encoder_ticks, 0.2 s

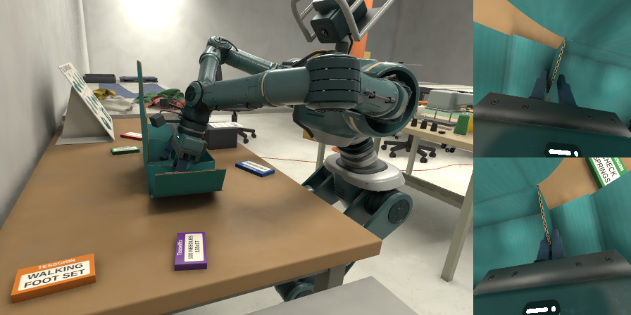R joints 114 24 -126 106 -114 55 -89, 542 -96 26, 57 1 -82, 2 -100 0, 3. L joints 102 33 -107 96 -98 71 -113, 541 137 32, 32 2 -95, 3 -100 -1, 22. Torso joints 236. Base. Camera 619 817 319, -31 -90 -31, -95 31 4
3343,2325,617,3253,752,2672,1037,3,3211,2423,831,3143,930,2861,762,22,236,0,0,2048

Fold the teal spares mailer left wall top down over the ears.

3329,2320,608,3257,711,2668,1068,0,3242,2437,862,3142,975,2889,737,22,235,0,0,2048
